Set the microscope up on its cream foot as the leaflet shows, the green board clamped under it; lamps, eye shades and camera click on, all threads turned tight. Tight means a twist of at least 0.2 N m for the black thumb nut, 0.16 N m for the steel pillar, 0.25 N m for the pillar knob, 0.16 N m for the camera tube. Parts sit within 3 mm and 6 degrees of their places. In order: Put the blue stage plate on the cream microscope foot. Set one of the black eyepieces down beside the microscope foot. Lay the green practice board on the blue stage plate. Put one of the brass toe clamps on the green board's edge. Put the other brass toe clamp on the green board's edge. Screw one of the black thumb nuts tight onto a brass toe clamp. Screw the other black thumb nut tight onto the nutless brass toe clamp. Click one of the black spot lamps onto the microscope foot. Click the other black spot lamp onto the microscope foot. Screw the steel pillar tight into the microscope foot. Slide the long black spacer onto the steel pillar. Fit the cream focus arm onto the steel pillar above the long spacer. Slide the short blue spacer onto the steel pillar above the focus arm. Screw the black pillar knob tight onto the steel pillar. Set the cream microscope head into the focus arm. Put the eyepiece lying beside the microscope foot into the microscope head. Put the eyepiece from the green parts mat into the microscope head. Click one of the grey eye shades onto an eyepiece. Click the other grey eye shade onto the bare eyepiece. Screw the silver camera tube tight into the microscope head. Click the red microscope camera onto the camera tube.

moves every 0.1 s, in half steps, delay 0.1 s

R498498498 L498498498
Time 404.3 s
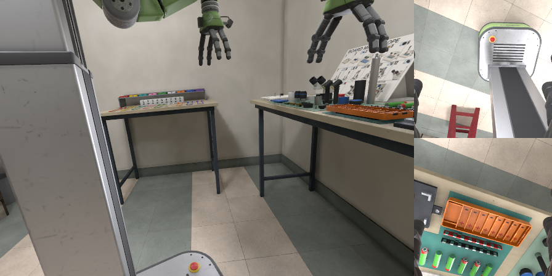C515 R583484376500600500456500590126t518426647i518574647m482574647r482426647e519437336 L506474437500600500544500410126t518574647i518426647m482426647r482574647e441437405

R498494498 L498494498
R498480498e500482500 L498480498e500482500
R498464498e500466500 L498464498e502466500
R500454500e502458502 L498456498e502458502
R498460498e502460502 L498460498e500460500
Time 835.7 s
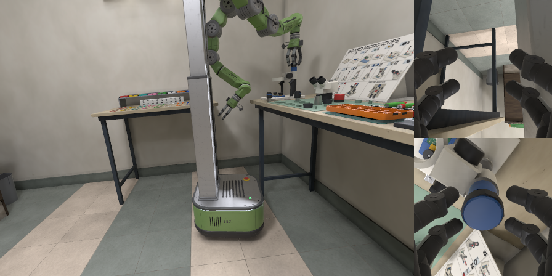C515 R646472589500600500569500573045t519470647i518530646m482531646r482469647e587424542 L521551600434574515479500402050t518533647i518467647m482467647r482533647e510450605

R498498498500386500500
R498498498500386500500
R498498498500384500500
R498498498500384500500
R498498498500386500500
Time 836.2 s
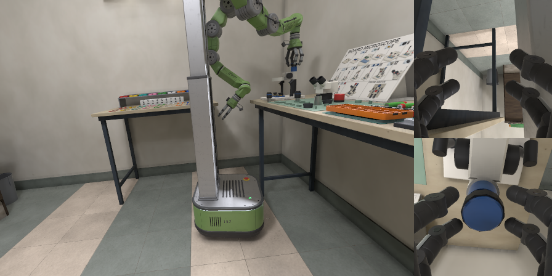C515 R646472590500600500470500595045t519470647i518531647m482531646r482470647e587423541 L521551600434574515479500402050t518533647i518467647m482467647r482533647e510450605

R498500498500386500500
R498498498500386500500
R498498498500386500500
R498498498500386500500
R497498496500386500500
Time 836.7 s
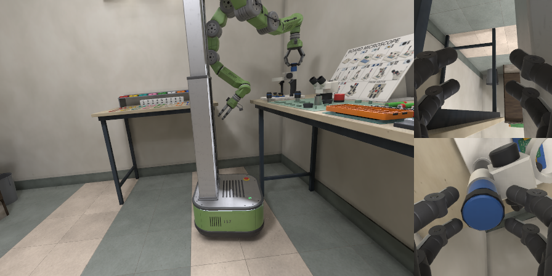C515 R646472590500600500400500509045t519470647i518531647m482531646r482470647e587420541 L521551600434574515479500402050t518533647i518467647m482467647r482533647e510450605

R497498496500386500500
R498498498500386500500
R498498498500386500500
R498498498502384500500
R498498498502384500500
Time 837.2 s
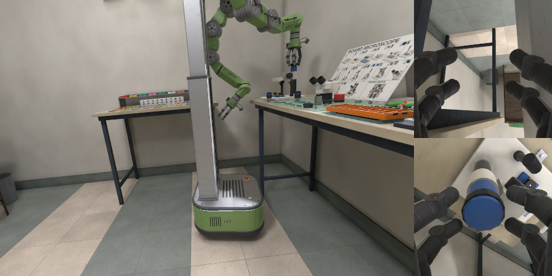C515 R646472590500600500436500423045t519470647i518531647m482531646r482470647e586418541 L521551600434574515479500402050t518533647i518467647m482467647r482533647e510450605

R498498498500386500500
R498498498500386498500
R498498498500386500500
R497498496500386500500
R497498496500386500500
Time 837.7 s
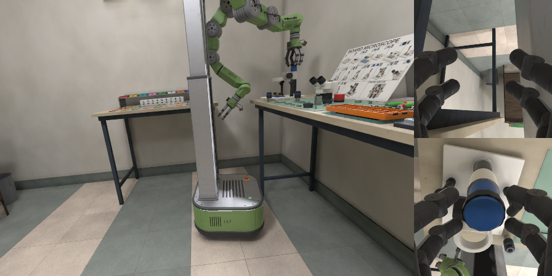C515 R646472590500600500546500411045t519470647i518531647m482531646r482470647e586414541 L521551600434574515479500402050t518533647i518467647m482467647r482533647e510450605

R497500496500384500500
R498498498500410500500
R498498498500456500500
R498498498
hold
